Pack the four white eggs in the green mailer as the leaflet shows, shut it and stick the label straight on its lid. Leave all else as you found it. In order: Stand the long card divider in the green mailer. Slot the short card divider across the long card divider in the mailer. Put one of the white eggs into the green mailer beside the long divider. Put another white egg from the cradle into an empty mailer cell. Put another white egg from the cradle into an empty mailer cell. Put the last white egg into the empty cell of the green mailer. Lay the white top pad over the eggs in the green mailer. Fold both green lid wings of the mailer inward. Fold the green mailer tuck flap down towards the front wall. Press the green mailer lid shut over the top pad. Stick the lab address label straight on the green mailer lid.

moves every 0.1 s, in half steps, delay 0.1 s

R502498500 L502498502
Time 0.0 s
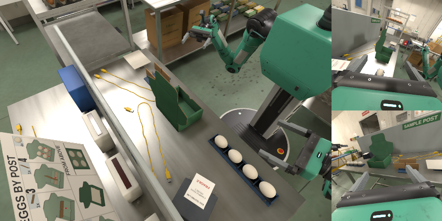C553 R535649465453507412412503547110e617718507 L575624317427516566565489575110e665692295

B497496498
L502498500 B490485494
R502500506 B481472488
B475464485
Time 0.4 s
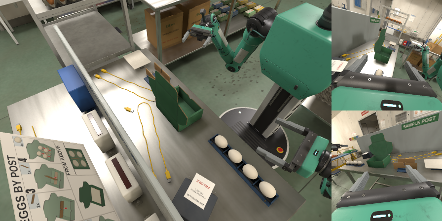C553 R535648470452508413412503548110e618718511 L574624321428516567566489574110e664692298

B475465485
B481473489
B490487494
hold
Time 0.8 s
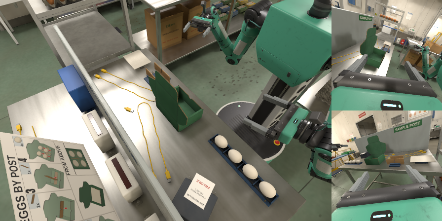C553 R538649494449507414414503552110e622718529 L571623343430517570569490572110e660692314

hold
hold
hold
hold
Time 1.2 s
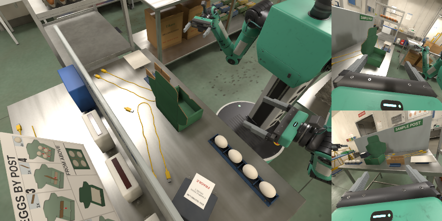C553 R538649492449507414414503552110e622718530 L571624341430516570569489572110e660692315

hold
hold
R490498491504496500460 L493502510500500500460
R477498483510490501460 L485504525500500500460
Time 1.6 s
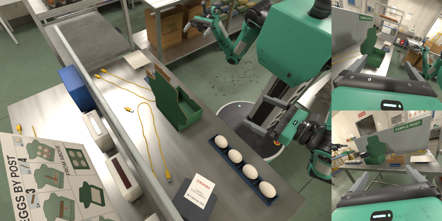C553 R538649492449507414414503551107e622718530 L570624342430516570569489572110e660692315

R456498470518480501460 L465512546500500500460
R440500457524472501460 L450518565500500500460
R429498448528468502469 L440522579500500500465e454516536
R425498446528466502500 L437522583e450516541
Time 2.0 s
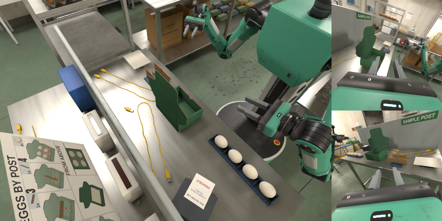C553 R527649484463519409407496537026e607713539 L562627352430517570569489572029e655693318

R425498446530464504500 L437522583e450514543
R425498448530464504500 L438522581e450512543
R425496446530466502500 L438522581e449512545
R425496446530466502500e374404503 L438522581e451510547
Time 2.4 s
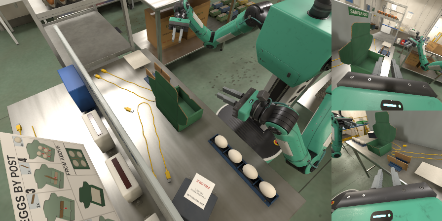C553 R511649473487539409401489510025e580697550 L548632370430517570569489572025e645696327

R425496448530466504500e377404483 L438524581498500500500e451504545
R425496450530466504500 L438526581494502498500e448496541
R427496450530466504500e390400460 L440528577486504491500e440480529
R429496452528468504500e401408441 L444528575479506487500e433462518
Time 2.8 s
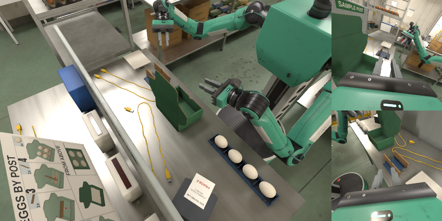C553 R495649462508558419402489483025e554678547 L534637388431520570570490571025e634697336

R426496454528468504500e407424411 L444528575473510483500e425448514
R425496450528466504500e410424391 L442532575469512478500e417436518
R425494448530466504500e418404395 L440534577465512476500e413426523
R431492452528468504500e431388406 L442532577463512478500e414420533
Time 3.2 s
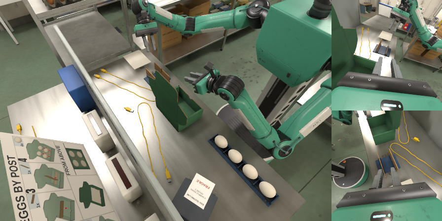C553 R478649453525573436410494458025e535660531 L521644404441543568574495567025e619687340

R446490465522476503500e452400425 L444530577463512478500e416418543
R465492476516482503500e469426442 L444530577465512476500e419414556
R483496487e484460465 L444530573465510478500e424412564
L446526571467510480500e430410572
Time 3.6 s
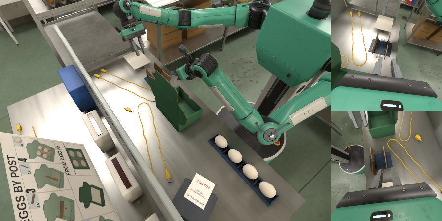C553 R467648447533581452418500443025e524641516 L508651420456568559579498561025e601670349

L457520556473508483500e448426567
L472512537483506487500
L487504515492502496500
hold
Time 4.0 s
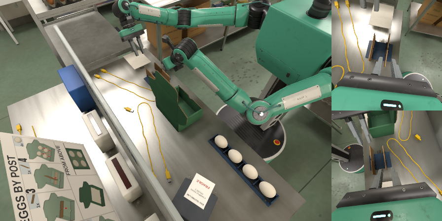C553 R467649447533582452418500443025e524639515 L499656431467582548582500557025e590655362

L504498498500500500500
hold
L502498500
hold
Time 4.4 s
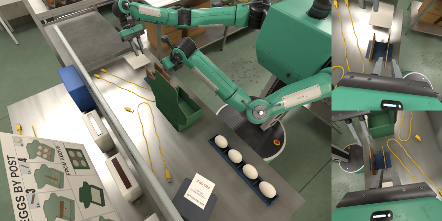C553 R467648446533582452418500443025e524639515 L499656431468582547582500557025e590654363

hold
hold
R504496498
R506494498 L506496498
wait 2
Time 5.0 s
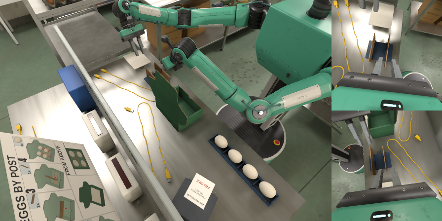C553 R467648446533582452418500443025e524639515 L500656431467582547582500557025e590654363

hold
L502506502
L502518504
L504536506
L502548506
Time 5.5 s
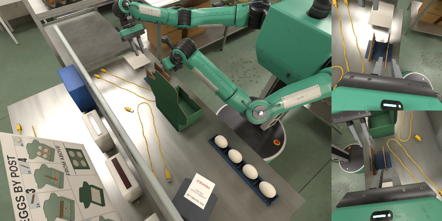C553 R467648446533582452418500443025e524639515 L499658432467582547582500557025e590655363

L502550504
L502544502
L504532502
L504520500
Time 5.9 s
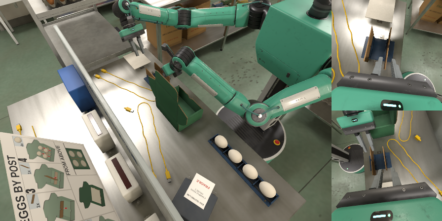C553 R467648446533582452418500443025e524639515 L499668433467582547582500557025e592660363

L504508498
hold
hold
L502496500500500500496
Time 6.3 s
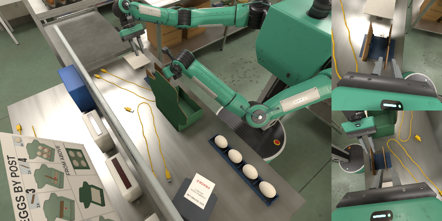C553 R467648446533582452418500443025e524639515 L499671433467582547582500557025e593662363

hold
L502496500500500500496
hold
L504498500500500502496
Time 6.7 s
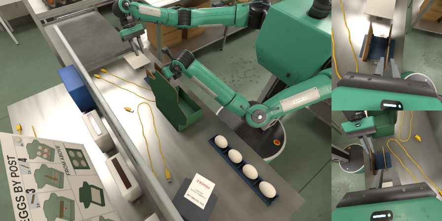C553 R467648446533582452418500443025e524639515 L499671433468582547582500557017e592662363

hold
L504498498500500500497
hold
L502498500500500500497
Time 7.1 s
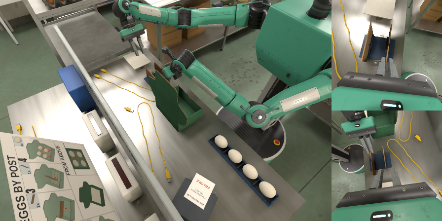C553 R467648446533582452418500443025e524639515 L499671433467582547582500557010e592662363

L502498500
L502498500500500500497
hold
hold
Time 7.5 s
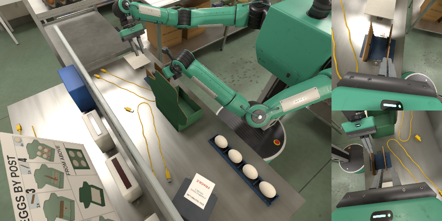C553 R467648446533582452418500443025e524639515 L499671433467582547582500557002e592662363

L504488500
L506478498
L506462494500500500506
L511450485e494482498
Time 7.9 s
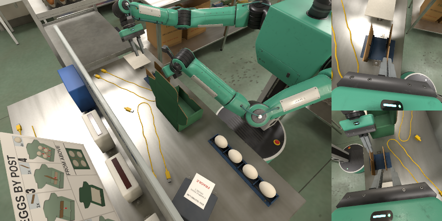C553 R467648446533582452418500443025e524639515 L499668432467582547582500557002e592661363

L516440465
L521438445
L524442427
L529452417
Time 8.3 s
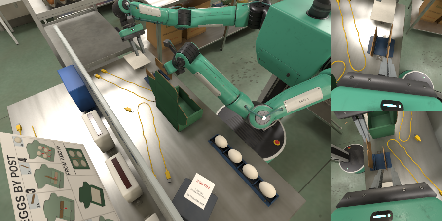C553 R467648446533582452418500443025e524639515 L502656424467582547582500557002e592657359

L533470410
R506498498 L535484408e527512445
R512502493 L535496404
R521510483e502504506 L535500402
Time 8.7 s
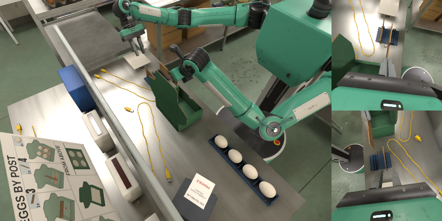C553 R468648446533582452418500443025e524640515 L509651405467582547582500557002e597657346

R534520468e503500516 L535502402
R544528458502500500500e507502520 L535500402
R542528462e503506510 L535500406
R532520472 L533500414
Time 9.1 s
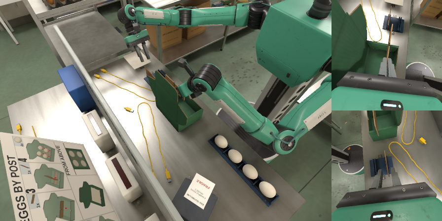C553 R475654439533582453418500443025e525640519 L515651385467582547582500557002e605660334

R519510485 L524502435
L516500457
L509500480
L504498494
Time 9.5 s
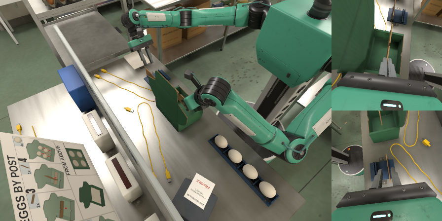C553 R478656436533582453418501443025e525642520 L520652372467582547582500557002e611661326

hold
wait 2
L502502498
L502510498
L502524498
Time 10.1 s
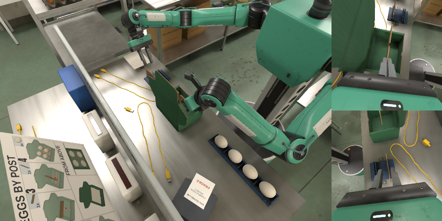C553 R478656436533582453418501443025e525642520 L519653372467582547582500557002e612661325

L502536498
L500546498
L500552500e514534509
L500552504
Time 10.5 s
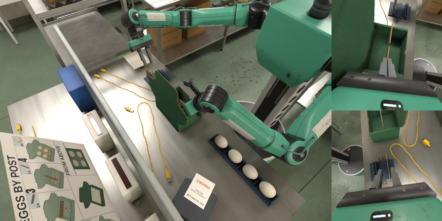C553 R478656436533582453418501443025e525642520 L519661372467582547582500557002e614665325

L502548506
L502536502
L502526500
L502516500
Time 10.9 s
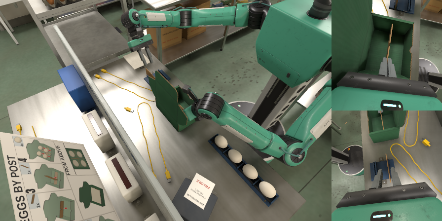C553 R478656436533582453418501443025e525642520 L519670373467582547582500557002e616670327

L502508500500500502510
L502502500500500502507
hold
hold
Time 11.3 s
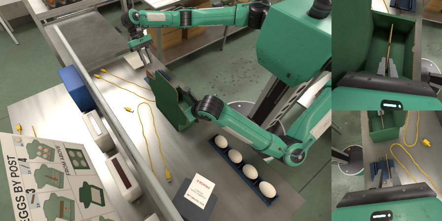C553 R478656436533582453418501443025e525642520 L518672373467582547582501557008e617672327

hold
hold
hold
hold
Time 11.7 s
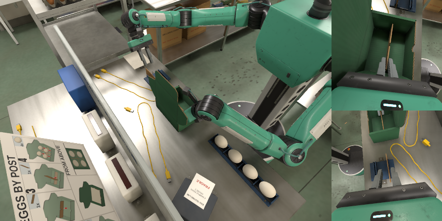C553 R478656436533582453418501443025e525642520 L518672373467582547582501557008e617672327

hold
hold
hold
hold
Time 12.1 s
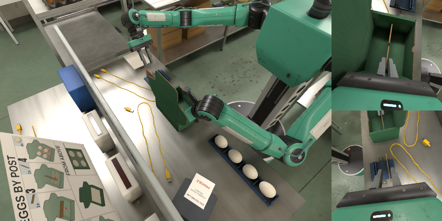C553 R478656436533582453418501443025e525642520 L518672373467582547582501557008e617672327

hold
hold
hold
hold
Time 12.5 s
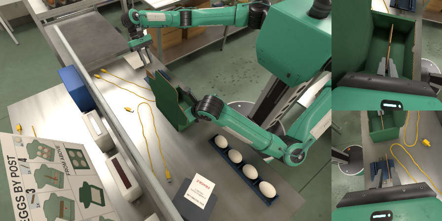C553 R478656436533582453418501443025e525642520 L518672373467582547582501557008e617672327

R502504498
R502514498
R502530498
R502542498500498502500
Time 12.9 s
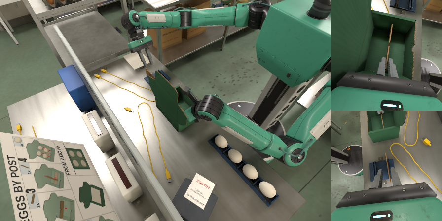C553 R477658436533582453418501443025e526642520 L518672373467582547582501557008e617672327

R502548498
R504546498
R504540498
R504534498
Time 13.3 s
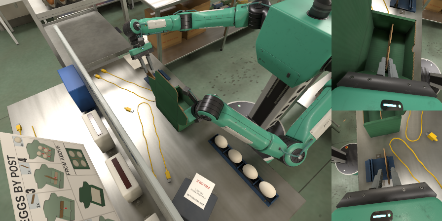C553 R477668436533582453418500442025e527646521 L518672373467582547582501557008e617672327

R502522498
R502514498
hold
hold
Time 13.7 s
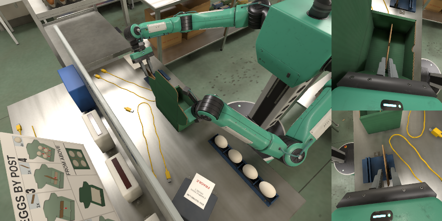C553 R477673436533582453418500442025e527649522 L518672373467582547582501557008e617672327

R504496500500500500496
hold
R502498500
R502498500500500500496
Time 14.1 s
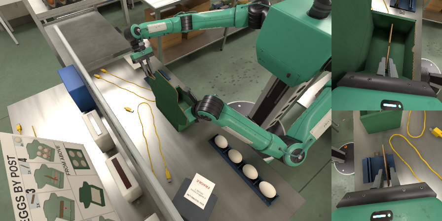C553 R477673436533582453418500442021e527649522 L518672373467582547582501557008e617672327

hold
R504496500500500500496
hold
R502498498500500502497
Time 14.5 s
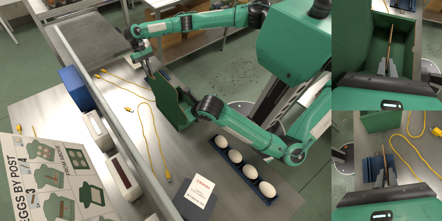C553 R477673436533582453418500442013e527649522 L518672373467582547582501557008e617672327

R502498498
R502498500500500500497
hold
R504498500500500500497
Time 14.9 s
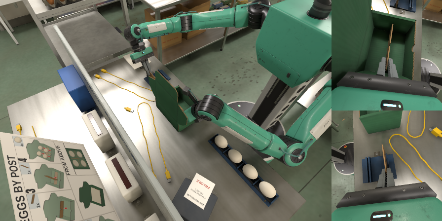C553 R477673436533582453418500442003e527649522 L518672373467582547582501557008e617672327

R504498498
hold
R504498498500500500506
hold
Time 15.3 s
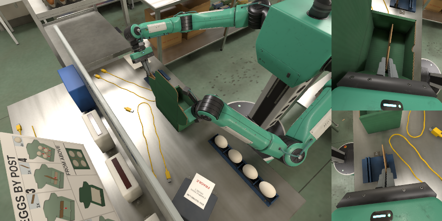C553 R477673436533582453418500442002e527649522 L518672373467582547582501557008e617672327

hold
hold
hold
hold
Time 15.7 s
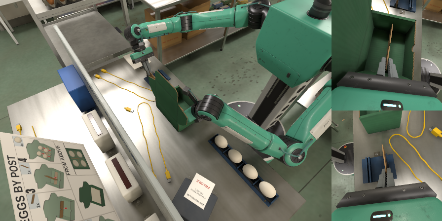C553 R477673436533582453418500442003e527649522 L518672373467582547582501557008e617672327

hold
hold
hold
hold
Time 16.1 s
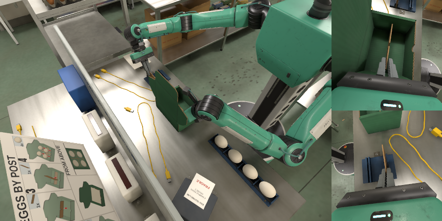C553 R477673436533582453418500442003e527649522 L518672373467582547582501557008e617672327

hold
R502488500
R504476498
R511458491500506500500
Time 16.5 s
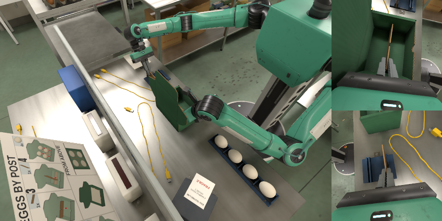C553 R477672436533582453418500442003e527649522 L518672373467582547582501557008e617672327

R517444481500514500500
R530434464500528500500
R543434448500542500500
R552446435500554500500
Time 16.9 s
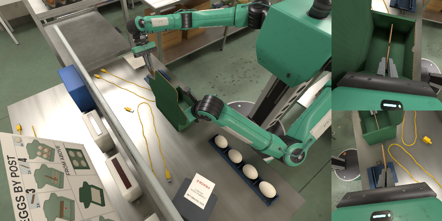C553 R482661430526582449411500455003e527646523 L518672373467582547582501557008e617672327

R556460427500562500500
R558478421500566500500
R559490417500568500500
R559498417500570498500
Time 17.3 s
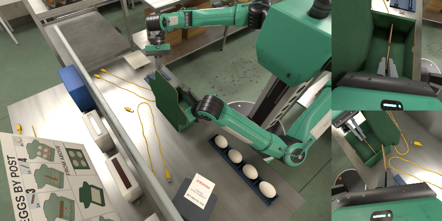C553 R493654415500582443400499499003e527645525 L518672373467582547582500557008e617672327

R558500419500572498500
R560500419500572500500
R560500421500570502500
R560502423500570500500
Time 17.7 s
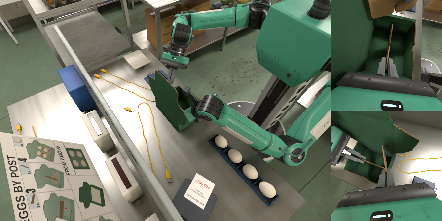C553 R505654398473582450412500547003e524644514 L518672373467582547582501557008e617672327

R556500431500566500500
R545500446500552500500
R530498466500534500500
R515498485500518500500
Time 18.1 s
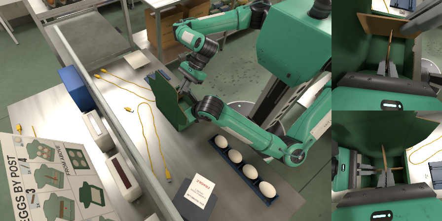C553 R515655385455582465439500579003e522643491 L519672372467582547582500557008e617672327

hold
hold
hold
hold
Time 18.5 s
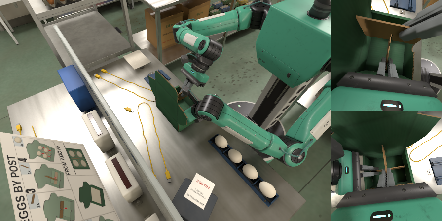C553 R516655384453582467443500582003e523643486 L519672373467582547582501557008e617672327

hold
hold
R502500502
R500500502
R500500502
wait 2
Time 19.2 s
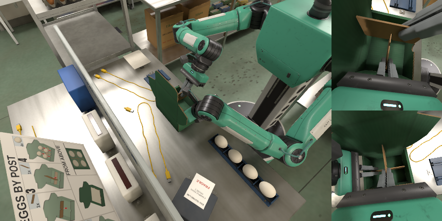C553 R516655384453582467443500582003e523643486 L519672373467582547582501557008e617672327

hold
R504504502
R504512502
R504524502500498500500
R504532502
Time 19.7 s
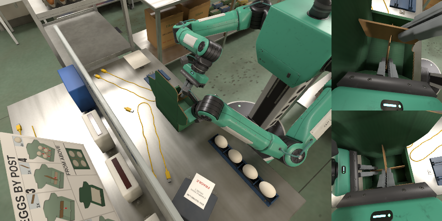C553 R516657384453582467443500582003e523644487 L519672373467582547582501557008e617672327

R504536504
R504534502
R502528500
R502524500
